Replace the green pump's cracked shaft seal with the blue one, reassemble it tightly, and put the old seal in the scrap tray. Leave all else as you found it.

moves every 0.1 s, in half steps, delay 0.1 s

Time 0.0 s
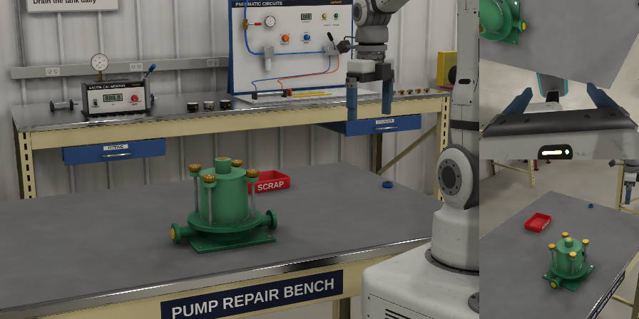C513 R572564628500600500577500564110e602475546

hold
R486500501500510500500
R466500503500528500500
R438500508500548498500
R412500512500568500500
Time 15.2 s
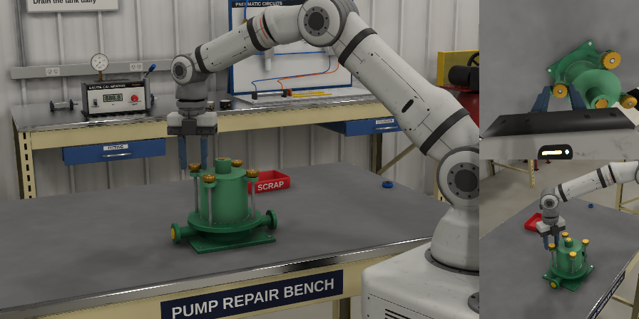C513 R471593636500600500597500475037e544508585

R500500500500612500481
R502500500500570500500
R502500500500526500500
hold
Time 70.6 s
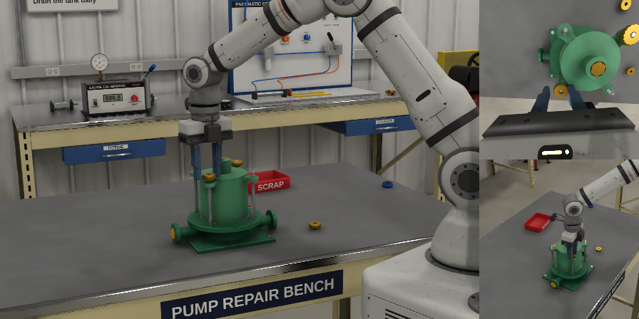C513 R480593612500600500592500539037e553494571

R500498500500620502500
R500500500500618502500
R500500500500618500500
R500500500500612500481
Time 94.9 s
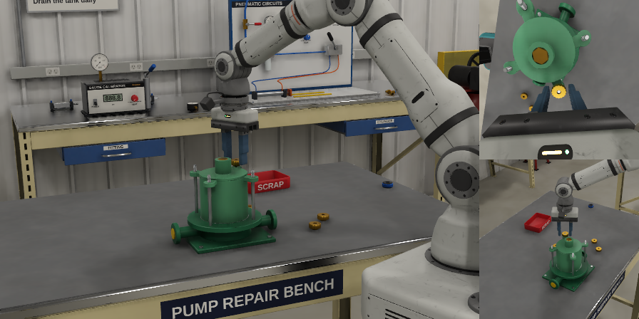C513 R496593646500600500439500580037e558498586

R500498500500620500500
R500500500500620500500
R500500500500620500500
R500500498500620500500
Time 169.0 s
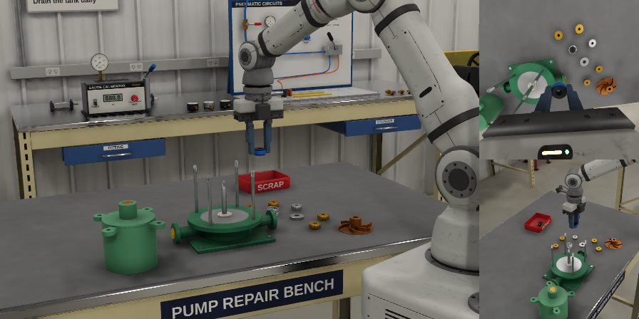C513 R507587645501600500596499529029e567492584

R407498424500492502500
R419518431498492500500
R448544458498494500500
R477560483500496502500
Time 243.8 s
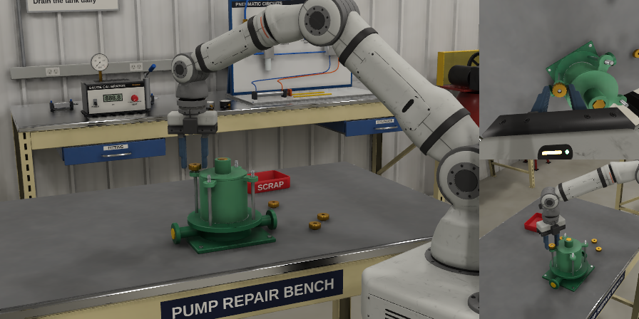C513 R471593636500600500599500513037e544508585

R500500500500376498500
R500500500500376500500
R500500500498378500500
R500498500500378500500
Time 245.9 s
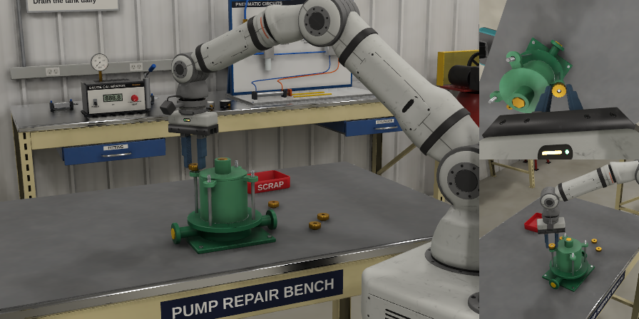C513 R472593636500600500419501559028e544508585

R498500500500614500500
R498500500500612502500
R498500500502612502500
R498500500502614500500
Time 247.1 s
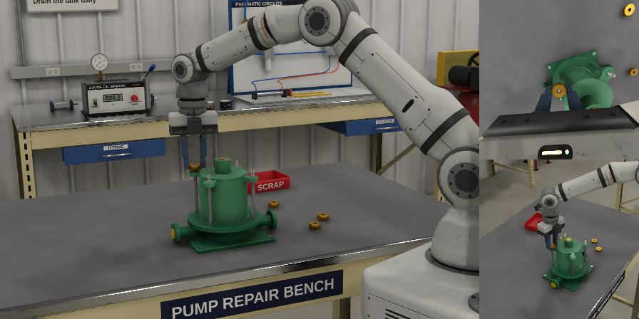C513 R472593636500600500600500505028e544508585

R500500500502612500500
R500500500500614500500
R500500500500614500500
R500500500500612500500
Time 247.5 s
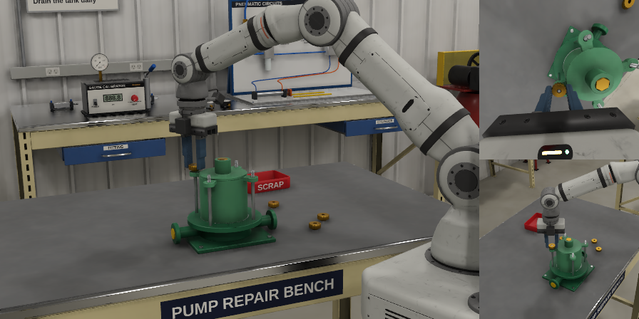C513 R472593636500600500564500423028e544508585

R500500500502612500500
R500500500502614500500
R500500500502606500510
R500500500502568500509
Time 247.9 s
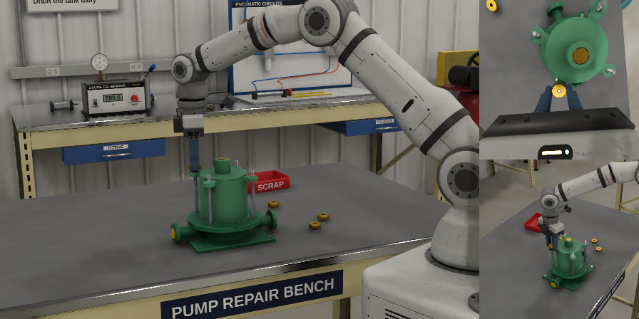C513 R472593636500600500498500400028e544508585

hold
hold
R500500500500492500500
R500500500500450500500
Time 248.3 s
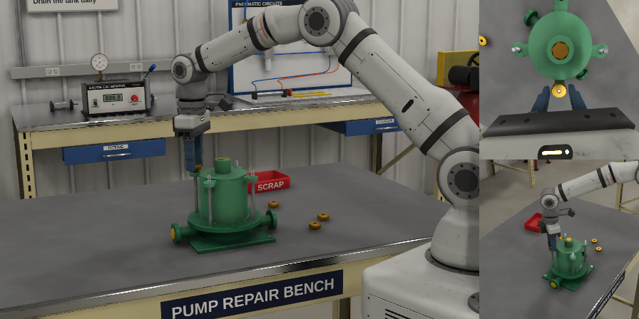C513 R471593636500600500468500405037e544508585

R500500500500406500500
R500498500500382500500
R500498500500378500500
R500500500500376500500
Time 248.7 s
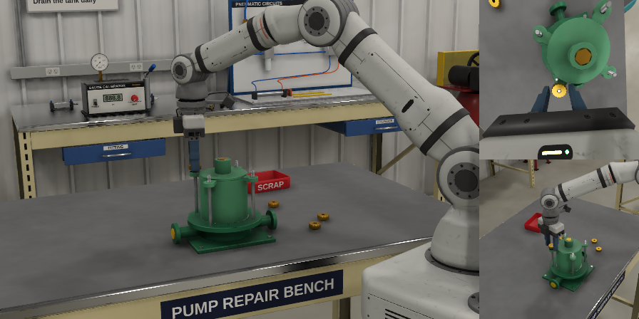C513 R471593636500600500524500403037e544508585

R500500500500376500500
R500500500498376500500
R502498500498378498500
R502500500500378500500
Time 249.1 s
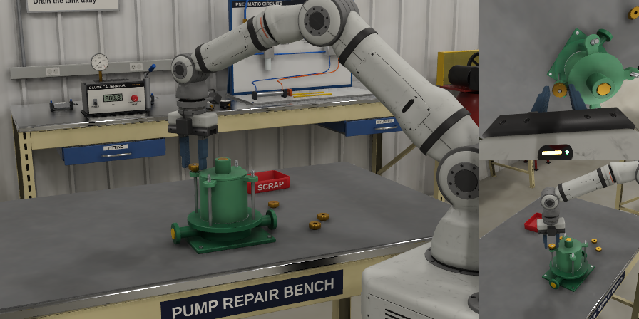C513 R471593636500600500591500458037e544508585

R500500498500376500500
R500498500500376500500
R500500500500378500500
R500500500500378500500
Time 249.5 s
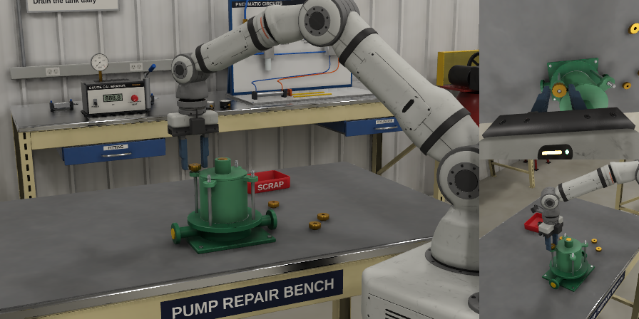C513 R471593636500600500584500554037e544508585

R500500500500376498500
R500500500500376498500
R500500500500378500500
R502498500500378500500
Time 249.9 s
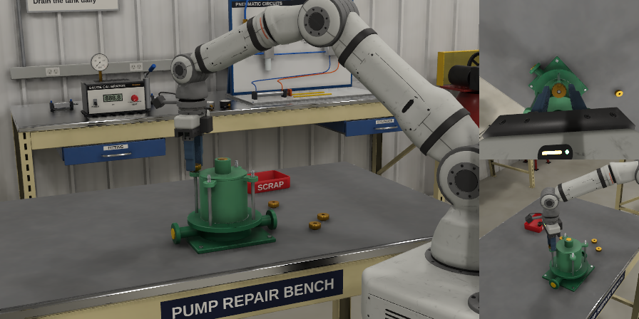C513 R471593636500600500521500598037e544508585

R502498500500376500500
R500500500500376500500
R500500500500378500500
R500498498500378498500
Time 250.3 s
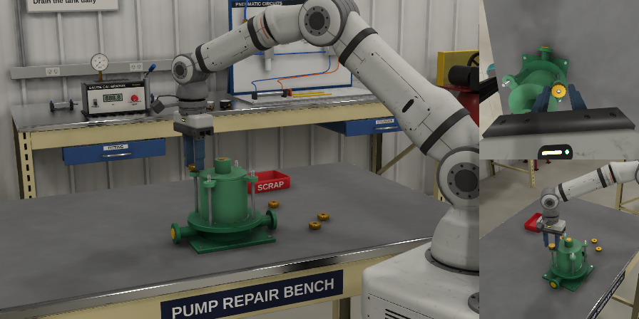C513 R471593637500600500437500578037e544508585

R500498498500384498481
R500500500500426500500
R500500500500472500500
hold
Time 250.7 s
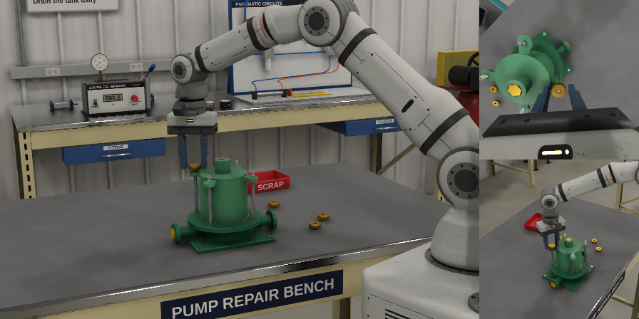C513 R471593636500600500401500512037e544508585

R500500500
hold
hold
hold
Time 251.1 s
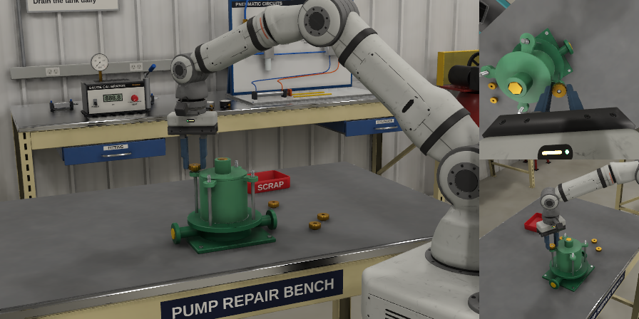C513 R472593636501600500401501512029e544508585

hold
hold
R500500500500546502500
R500500500500592502500
R500500500500612502500
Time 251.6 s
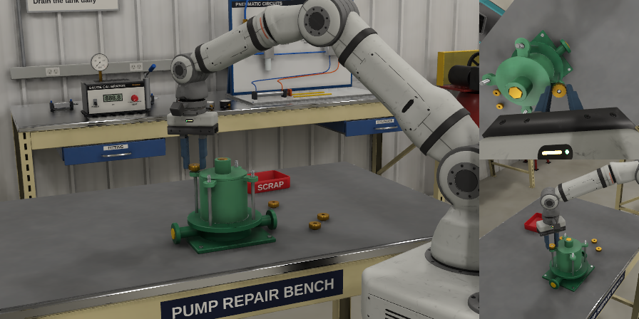C513 R472593636501600500409501542029e544508585

R500500500500612502500
R500500500502612502500
R500500500502612500500
R500500500502612500500
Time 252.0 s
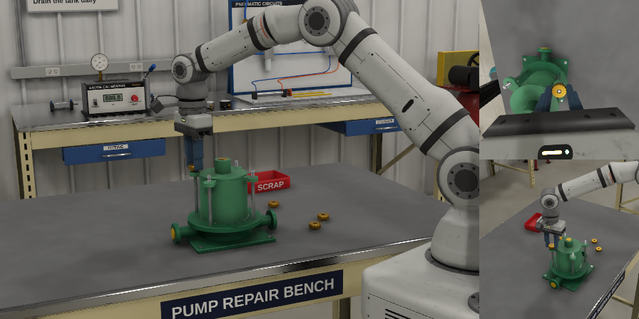C513 R472593636500600500468500595029e544508585

R500500500500612500500
R500500500502614502500
R500500500502614500500
R500500500500612500500
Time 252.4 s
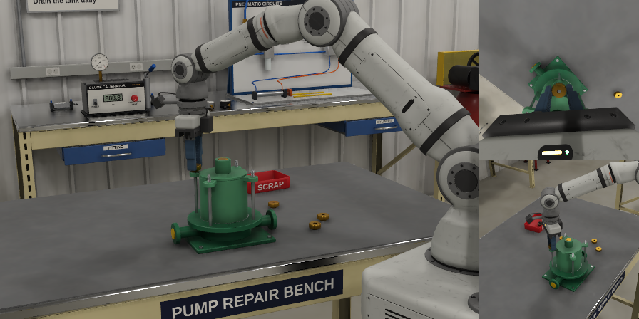C513 R472593636500600500539500592029e544508585

R500500500500612500500
R500500500502614500500
R500500500502614500500
R500500500502612500500
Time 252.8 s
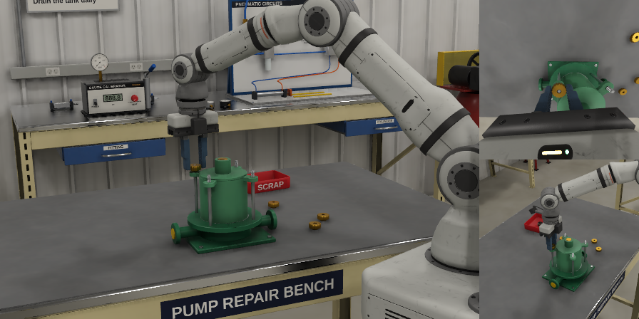C513 R472593636500600500597500525029e544508585

R500500500500612500500
R500500500500614500500
R498500500500614500500
R498500500500612500500
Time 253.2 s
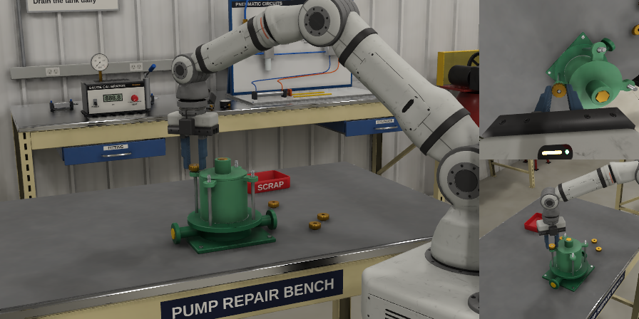C513 R472593636500600500589500455029e544508585

R498500500502612500500
R498500500502612500500
R498500500500614500500
R498500500500614502500
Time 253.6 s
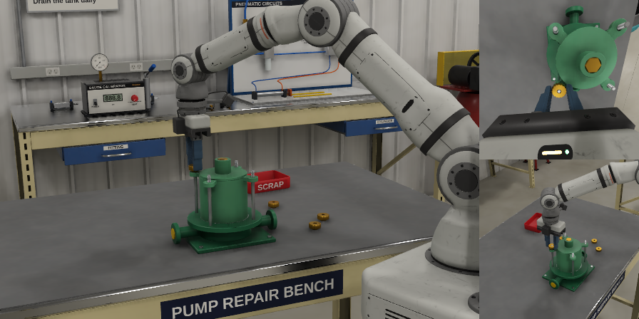C513 R472593636501600500529500404029e544508585

R498500500502606502510
R498500500502566500508
R498500500500526500500
hold
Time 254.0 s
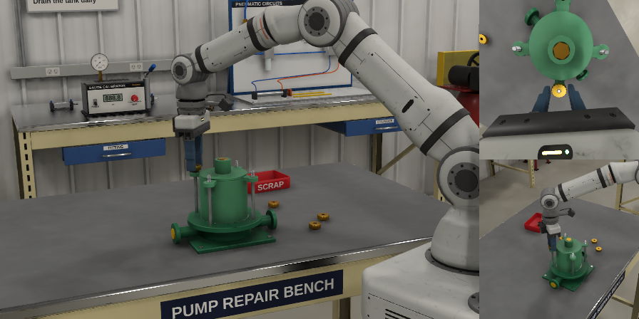C513 R471594636501600500469500405039e544508585

R502498500500492500500
R502498500500452500500
R500500500500408500500
R500500500500386500500
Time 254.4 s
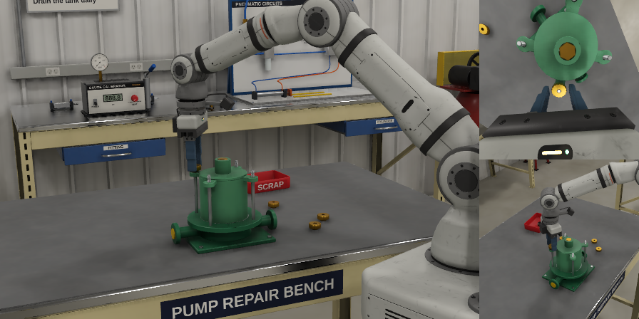C513 R471594636500600500490500400038e544508585

R500500500500382500500
R500498500500382500500
R500500500500382500500
R500500500500382500500
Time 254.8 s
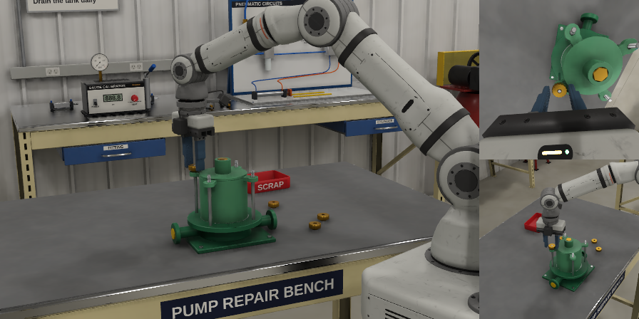C513 R471594636500600500576500435037e544508585

R500500500498384500500
R502498500498384500500
R502500500500382500500
R500500498500382500500
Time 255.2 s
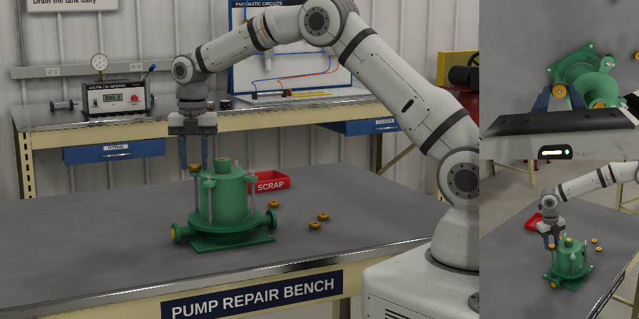C513 R472594637500600500599500514037e544508585

R500500498500382498500
R500500500500382498500
R500500500500382500500
R500498500500382500500
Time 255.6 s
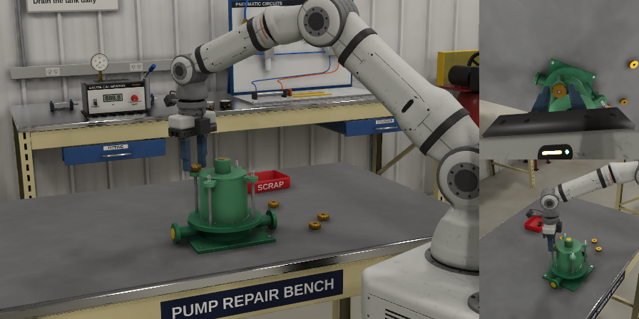C513 R471594636500600500563500578037e544508585

R500498500500382500500
R500500500500382500500
R500500500500382500500
R502500500500382498500
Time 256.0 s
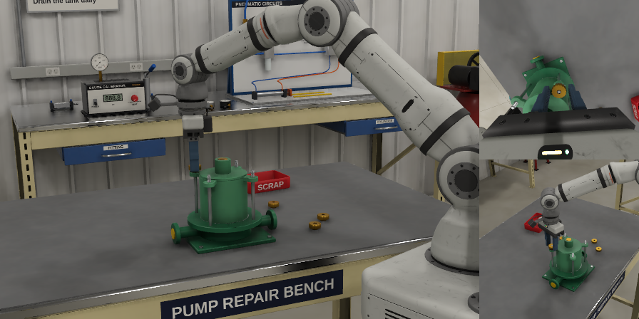C513 R471594636500600500471500596037e544508585

R502498500500382498500
R500500500500382500500
R500498500498384500500
R500500500500384500500
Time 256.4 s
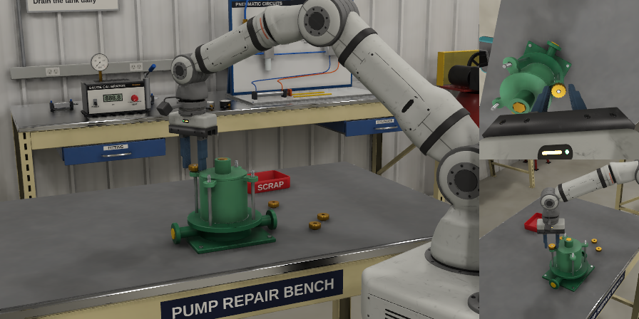C513 R471593636500600500409500542037e544508585

R500500500500390500481
R500500498500428500500
hold
hold
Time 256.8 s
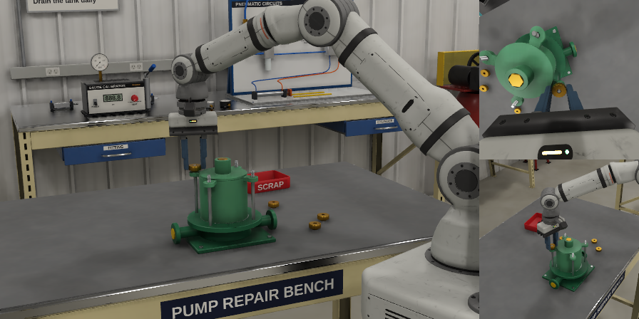C513 R472594636500600500400500490029e544508585

R500500500500500500500
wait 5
R500502500
hold
hold
R500502500500546500500
R500502500500594500500
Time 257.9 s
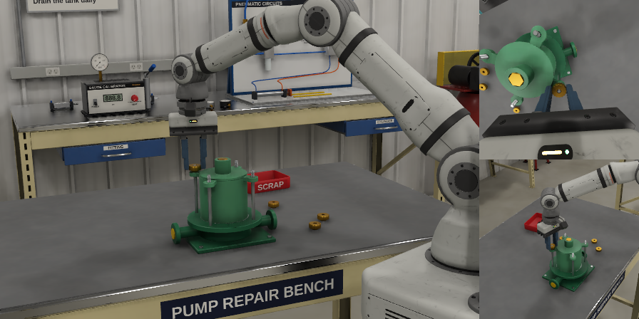C513 R472594636500600500400500493028e544508585

R500502500500614500500
R500502500500616500500
R500502500500616500500
R500502500502616500500
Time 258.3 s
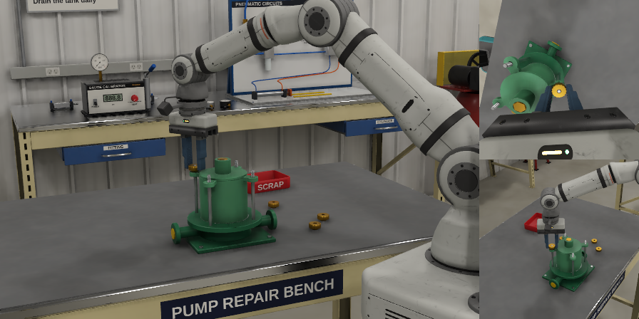C513 R472594636500600500426500567028e544508585

R500502500502616500500
R498502500502616500500
R498502500502616502500
R498502500502616502500
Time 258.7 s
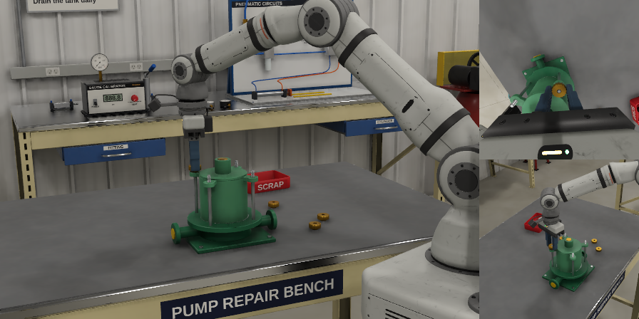C513 R472594636501600500500500600028e544508585

R498502500502616500500
R498502500500616500500
R500502500502614500500
R500502500502614500500
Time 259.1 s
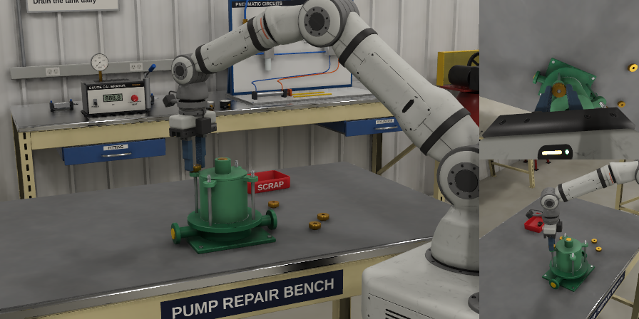C513 R472594636500600500574500567028e544508585

R500502500502616500500
R500502500500612500500
R500502500500590500500
R500502500500568500500
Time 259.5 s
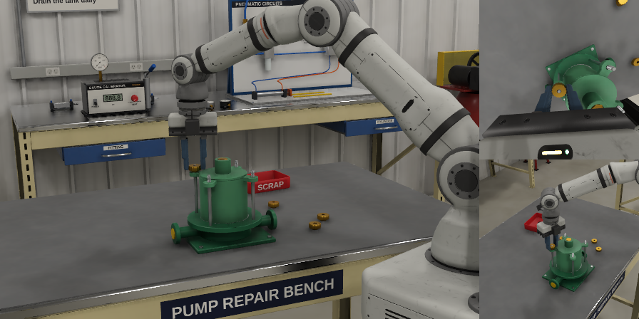C513 R472594636500600500600500493028e544508585

R500502500500558500500
R500502500500556500500
R500502500500554500500
R500502500502554500500
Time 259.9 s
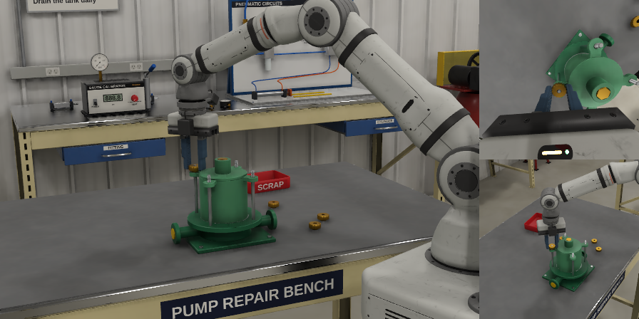C513 R472594636500600500586500448028e544508585

R500502500502556500500
R500500500500492500500
hold
hold
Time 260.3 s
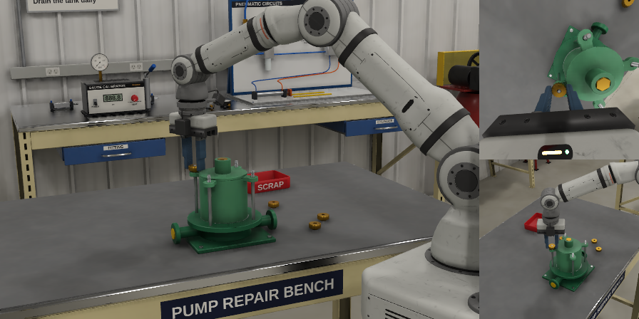C513 R472594636500600500582500442028e544508585

hold
hold
R500500500500496500518
hold
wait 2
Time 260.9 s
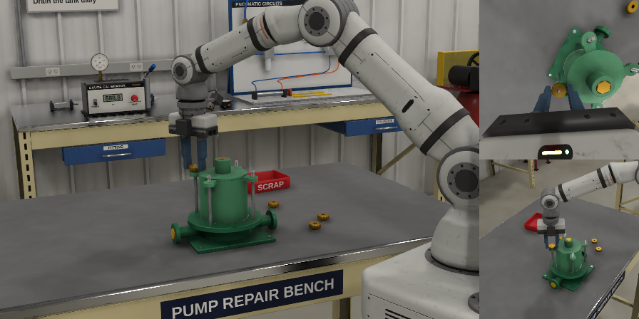C513 R471594636500600500582500443041e544508585

hold
hold
R500496500
R502476500500498500500
R508454500500492500500
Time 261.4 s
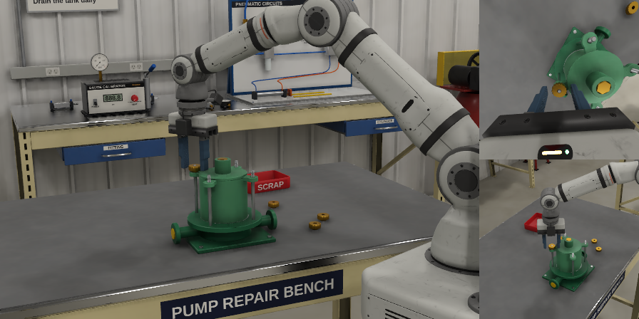C513 R471592636500600500583500444046e544508585

R538442500500476500500
R570448503500462500500
R602468504500458500500
R618492503500458500500
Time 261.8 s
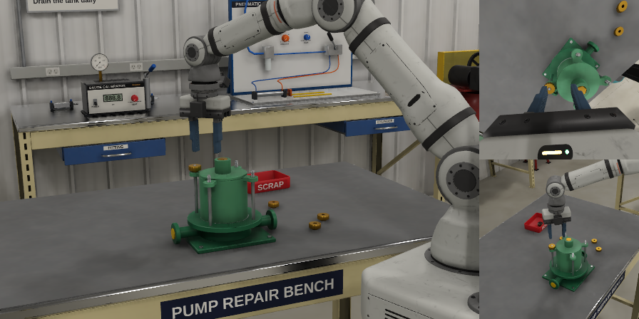C513 R485582637500600500594500465046e554498582

R624514503498456498500
R622526503498456498500
R618542503500456500500
R612556504500456500500
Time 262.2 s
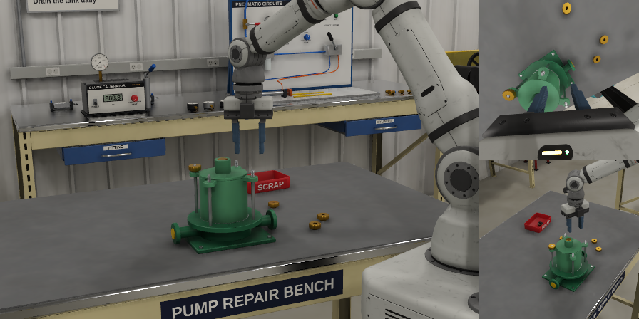C513 R507586638500600500600500492046e565491579

R604568504500456498500
R596578504500456498500
R590586502500458498500
R586590503500458500500
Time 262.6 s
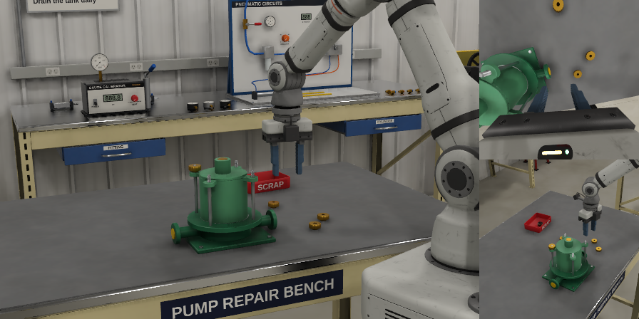C513 R531604640500600500596500527046e575488581

R570592501500460500500
R554590502500464500500
R530574501500472498500
R514552499500482498500
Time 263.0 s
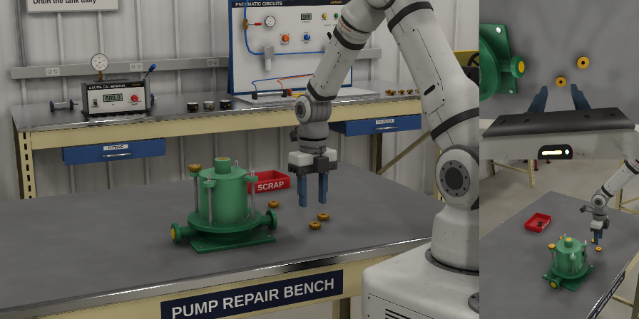C513 R542621640500600499587501549046e575491588

R502526500
hold
R500500500
hold
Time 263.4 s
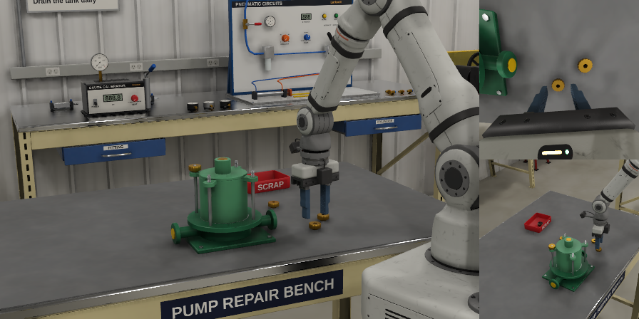C513 R543626640501600499584500554046e573494592

hold
hold
R498512498502500502500
R496526498
R498532496
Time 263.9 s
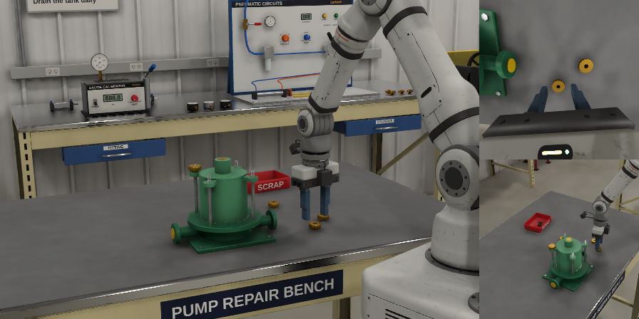C513 R543628640500600500584500554046e572495593

R500528498
R500516500
R500506500
hold
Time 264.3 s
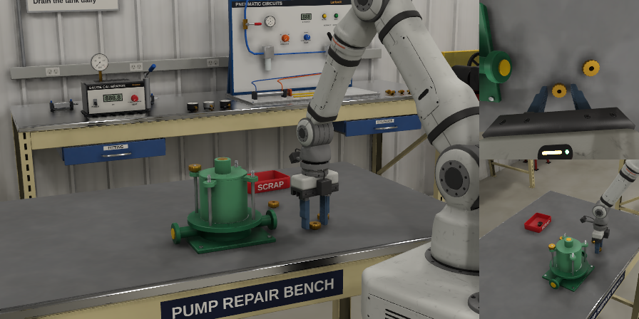C513 R543632640500600500584500554046e571497595

R502500498500500500472
hold
hold
hold
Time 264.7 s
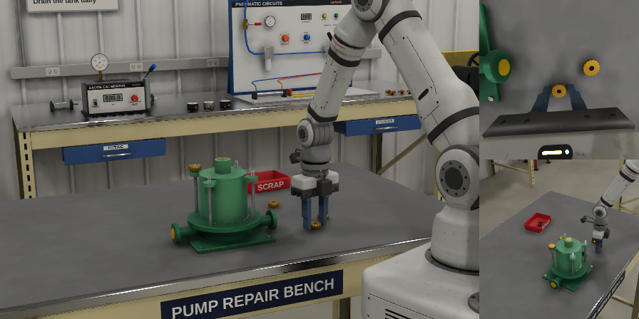C513 R543632640500600500584500554033e571497595

hold
hold
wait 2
R498478500500490500500
R498456500500476500500
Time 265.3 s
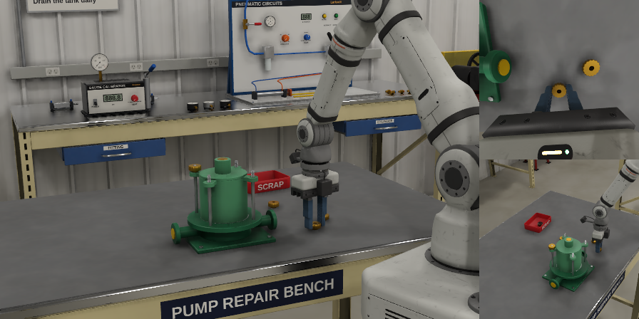C513 R543632640500600500584500554028e571497595

R492436496500446500500
R486426493500418498500
R476418489500402498500
R467416485500394500500
